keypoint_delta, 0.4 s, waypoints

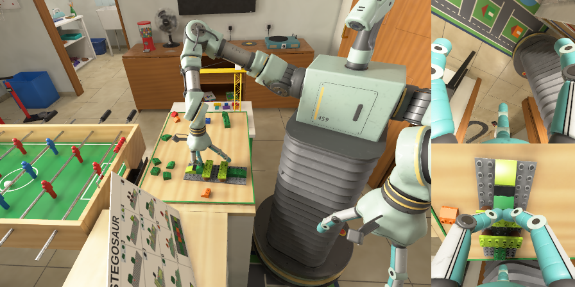R -88 636 680, -1 100 0, 58 1 81, 69, tips 0 -8 146, 5 3 146, -98 57 126. L 273 447 221, 0 100 0, -84 0 54, 142, tips 0 82 147, 71 -41 147, -71 -41 147. Base. Camera 708, -3 62 78, 100 5 0

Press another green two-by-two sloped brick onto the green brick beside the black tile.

R500490501501500494507500502t500501499i502501500m501499500 L498500500500501500500500500 B499500500
